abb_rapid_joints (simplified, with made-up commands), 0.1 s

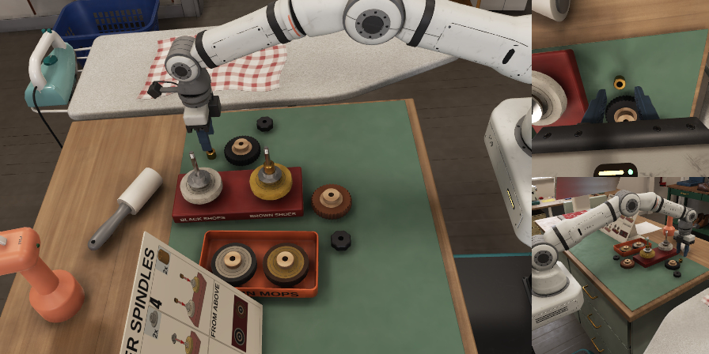R joints 7 65 48 0 67 -6, 790 -88 73, 0 -1 -100, 0 -100 1, 42. Torso joints 600. Base. Camera 542 739 903, 10 -64 -76, -99 -3 -10
MoveAbsJ [6.8,64.9,48.0,-0.4,66.8,-6.5], v10, fine, tool0;
g_MoveTo 41.7;
Set_torso [599.6];
Set_base [0.0,0.0,0.0];

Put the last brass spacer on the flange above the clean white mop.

MoveAbsJ [6.7,65.8,48.1,-0.4,65.7,-6.4], v40, fine, tool0;
